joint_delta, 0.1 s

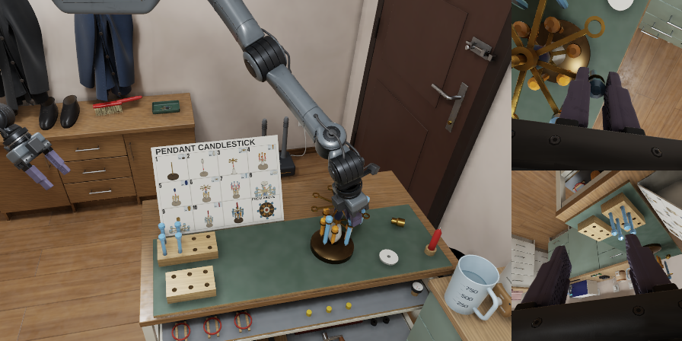R joints 12 55 -52 112 -37 -17 36, 349 -147 299, 21 57 -79, -94 34 0, 60. L joints 30 33 10 29 -11 -66 -85, 446 678 226, -12 28 -95, 93 37 -1, 19. Torso joints 772. Base. Camera 1217 373 1016, -78 3 -63, 3 100 2

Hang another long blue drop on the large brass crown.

R500500500500500500500500 L521500486458512526492491 B500500500
